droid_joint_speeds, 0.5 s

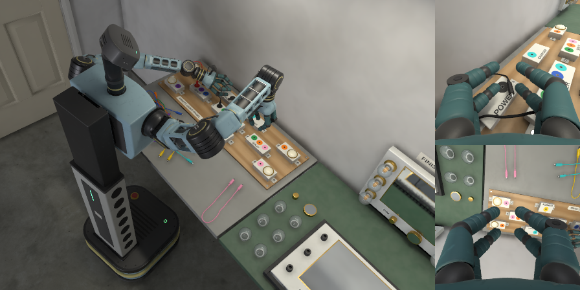R joints 24 133 -11 101 -48 98 91, 322 -458 389, 0 0 -100, 0 100 0, 20, tips 19 -18 131, 19 18 131, -19 18 131, -19 -18 131. L joints 63 16 -82 62 128 -18 24, 627 -102 104, 41 -85 -34, -90 -44 0, 22, tips 19 19 131, 19 -19 131, -19 -19 131, -19 20 131. Torso joints 681. Base. Camera -586 -897 1500, 51 34 -79, 63 -77 7

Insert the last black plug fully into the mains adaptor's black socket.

[0.00, 0.00, 0.00, 0.00, 0.00, 0.00, 0.00, 0.82, 0.000, 0.000, 0.000, 0.000, 0.000, 0.000, 0.000, 0.000, 0.000, 0.000, 0.000, 0.000, -0.13, -0.25, 0.16, -0.35, 0.00, -0.09, -0.25, 0.79, 0.000, 0.000, 0.000, 0.000, 0.000, 0.000, 0.000, 0.000, 0.000, 0.000, 0.000, 0.000, 0.000, 0.000, 0.000, 0.000]
